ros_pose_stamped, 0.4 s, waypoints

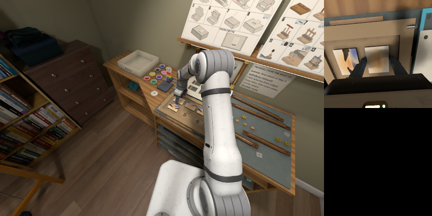R 621 230 856, 0 0 -100, 95 -30 0, 64. Base. Camera -4 173 1526, 59 19 -78, 30 -95 0
pose: {position: {x: 0.6205, y: 0.2300, z: 0.8560}, orientation: {x: -0.805, y: -0.593, z: 0.001, w: 0.000}}
gripper: {position: 0.0640}
base: {forward: 0.0000, left: 0.0000, turn_left: 0.000}

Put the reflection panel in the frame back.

pose: {position: {x: 0.6339, y: 0.1939, z: 0.8867}, orientation: {x: -0.690, y: -0.720, z: 0.012, w: -0.069}}
gripper: {position: 0.0240}
base: {forward: -0.0002, left: 0.0000, turn_left: 0.000}
